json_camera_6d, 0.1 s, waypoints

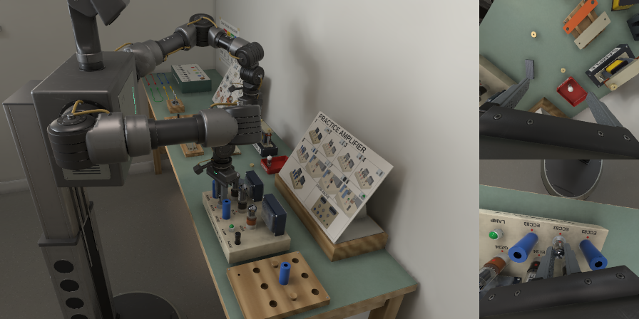R -65 128 1284, -3 86 51, -65 -41 64, 19. L 41 -155 1529, -4 86 51, 60 -39 70, 110. Base. Camera 871, 3 -86 -51
{"right": {"position": [-0.065, 0.128, 1.284], "rotation": [-0.762, 0.311, -0.568, -0.647, -0.412, 0.642], "gripper": 0.019}, "left": {"position": [0.041, -0.155, 1.529], "rotation": [-0.797, -0.334, 0.504, 0.603, -0.388, 0.697], "gripper": 0.110}, "base": [0.000, 0.000, 0.000]}

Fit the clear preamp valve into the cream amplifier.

{"right": {"position": [-0.064, 0.128, 1.283], "rotation": [-0.762, 0.310, -0.568, -0.647, -0.410, 0.643], "gripper": 0.046}, "left": {"position": [0.040, -0.154, 1.529], "rotation": [-0.797, -0.328, 0.508, 0.603, -0.392, 0.694], "gripper": 0.110}, "base": [0.000, 0.000, 0.000]}
